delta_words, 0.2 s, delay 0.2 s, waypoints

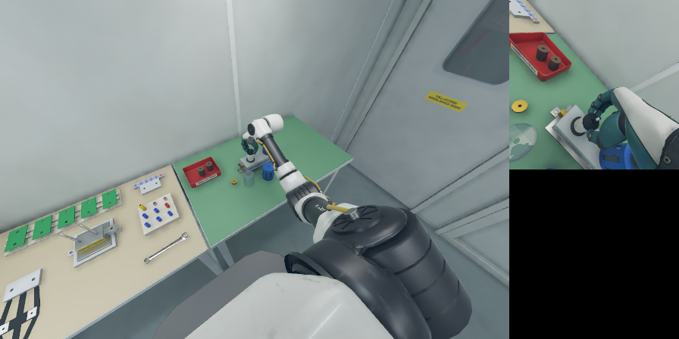R -22 587 607, 0 100 0, -74 0 67, 25, tips 9 27 123, 24 67 125, 6 67 125, -10 43 56, -22 42 51. Base. Head -34 50. Camera 701, 0 77 64, 100 0 0

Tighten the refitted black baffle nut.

R left 2 up 3 near 2 tipaway 0 open 17t504491500i500508500m501509499r500499504l501498503 B500499500 E501500
